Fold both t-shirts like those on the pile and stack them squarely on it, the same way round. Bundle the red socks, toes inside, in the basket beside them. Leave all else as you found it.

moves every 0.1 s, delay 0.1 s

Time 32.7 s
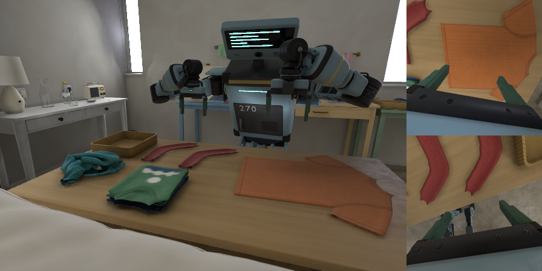C515 R485553523500600499410500544110e438532573 L568542440500600499590500456110e636519454

hold
B500502501
B501507505
B503513510
B505520515
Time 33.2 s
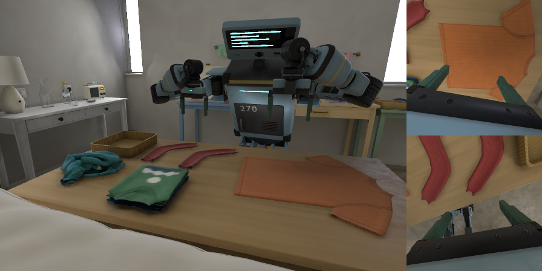C515 R487553521500600499410500543110e439532571 L571542439500600499590500456110e638519453

B505526518
B506530521
B506532523
B507534525
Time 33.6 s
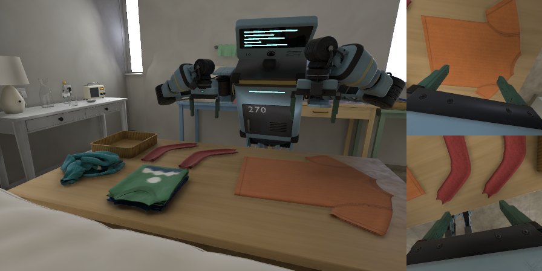C515 R501553508500600499408500538110e449532557 L589542431500600499592500462110e654519450

B507534525
B506532524
B506529521
B505526518
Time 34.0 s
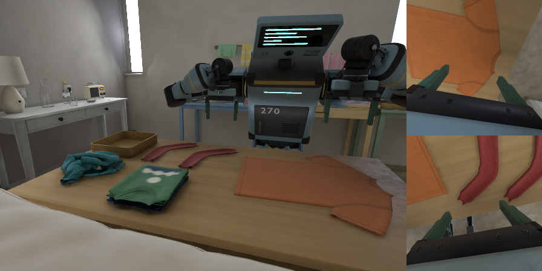C515 R519553493500600500405500531110e463532538 L613542422500600500595500469110e676519446

B504521515
B503515511
B502508506
hold
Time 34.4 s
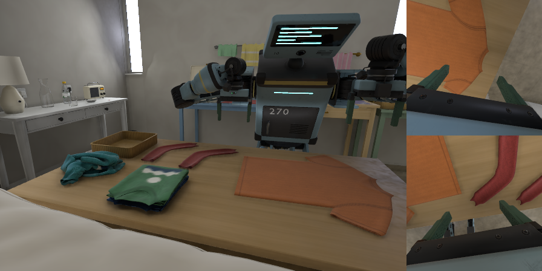C515 R529553485500600499404500527110e473532526 L626542419500600499596500473110e690519445

hold
hold
hold
hold
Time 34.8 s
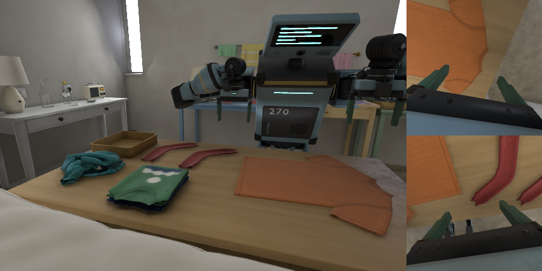C515 R529553485500600499404500527110e474532526 L626542419500600499596500473110e690519445

R501502499500497500497 L500502503500503500497
R502504498500494500491e500497500 L499505508500506500491e506498501
R504506497500490500500e499493500 L499509512500510500500e511495504
R505507497500486500494e499492500 L500511516500514500494e511495504
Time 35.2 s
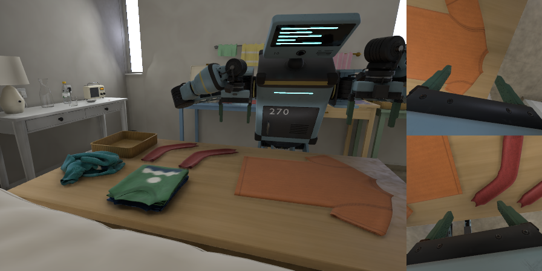C515 R530554485500600499402500521101e474531526 L626544421500600499594500467101e691519445

R506509496500485500500e500492499 L500513518500515500500e510496503
R506509496500485500494e500492498 L500513518500515500494e510493505
R506509496500485500500e500493498 L500513517500515500500e510493504
R506509496500485500494e501493498 L499513517501516500494e509495502
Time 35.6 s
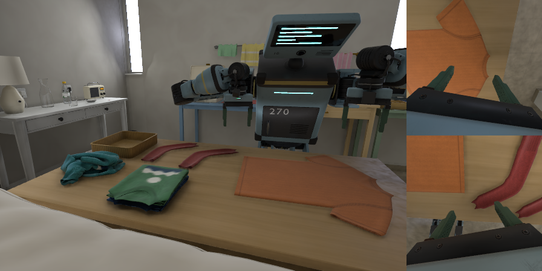C515 R533559483500600500400500495089e474527525 L626550429500600499583499444089e697516447

R505509495500485500500e501492498 L499513518501516500500e505500501
R505509495500485500495e501493497 L499512518500515500495e505503502
R506509496500485500500e502497496 L500513517500515500500
R506508496500485500494 L499513517501515500494
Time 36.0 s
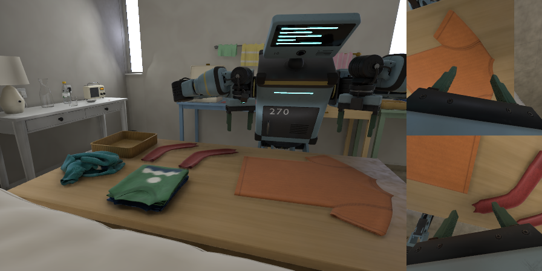C515 R535562481500600500403500475078e474525524 L625555436500600499569499428078e699516448

R506509496500485500500 L499513518501515500500
R506510496500485500494 L499513518500515500494
R506509495500485500500 L500512517500515500500
R505509496500485500494 L500513517500515500494
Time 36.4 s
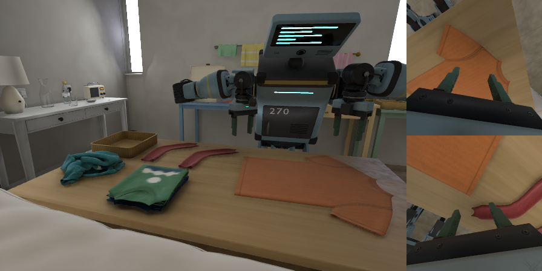C515 R537566479500600500412499453066e476526521 L625561444500600500551500414066e700519448

R505509496500485500500 L499513517500515500500
R506509496500485500494 L499513518500515500494
R506509496500484500500 L499513518501515500500
R506509496500484500494 L499513517501515500494
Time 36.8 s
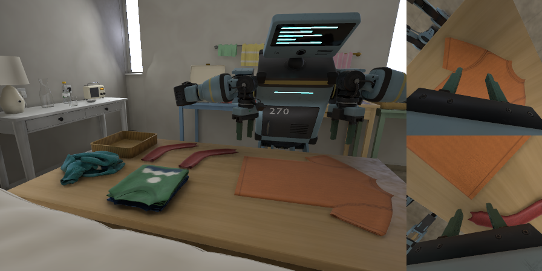C515 R540570477500600500425500434054e477529519 L625566452500600499529499404054e700522448

R506509495500485500500 L499513517500515500500
R506509495500485500494 L500513518500515500494
R505509496500485500500 L500513518500515500500
R506509496500485500494 L499513517500515500494
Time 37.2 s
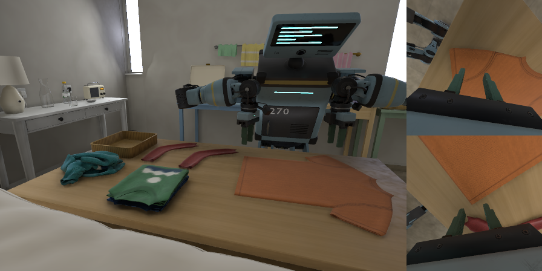C515 R543575475500600500445500417042e480532516 L625573461500600500504500400042e700527448

R506509496500485500500 L499513517500515500500
R505509496500485500496e503501495 L499512517501515500496
R505508496500487499500 L499511515500513500500e497504498
R504506497500489500500 L500509513500511500500
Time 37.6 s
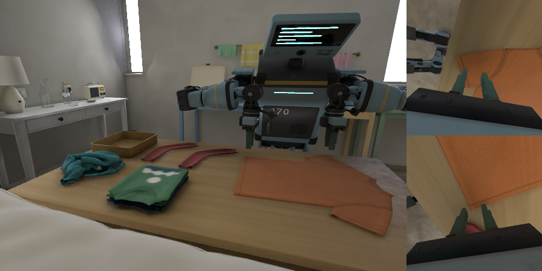C515 R545579473500600500465500406032e481533513 L624578468500600500482500402032e698530447

R503504498500492500500 L500506510500508500500
R502503498500495500500 L499505506500505500500
L500503503500503500500
R500500500500499500497 L500501501500501500497
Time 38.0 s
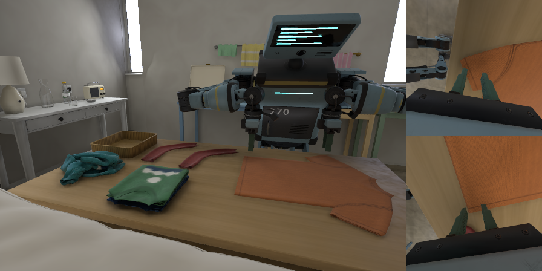C515 R546580472500600500473500404032e482534512 L624580471500600500473500404032e697531447

R500500500500500500497 L500500500500500500497
hold
hold
hold
R499507500 L502506500
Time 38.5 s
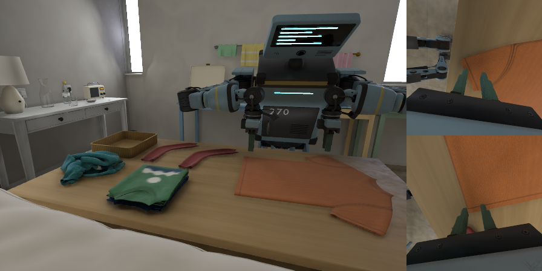C515 R546580472500600500473500404029e482534512 L624580471500600500473500404029e697531447

R497513499 L504513500
R496516499 L505516499501500500500
R496515499 L504514499
R498509500499500499500 L503508500
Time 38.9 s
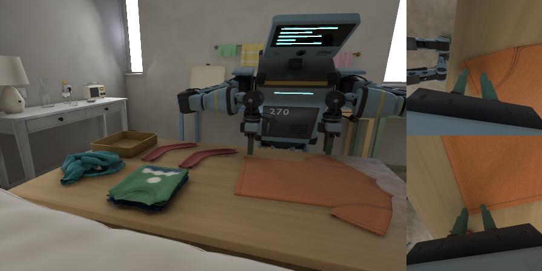C515 R545585472500600500473500404029e482536513 L626585471500600500473500404029e699534448

R499503500 L501503500
R500500500500500500500
hold
hold
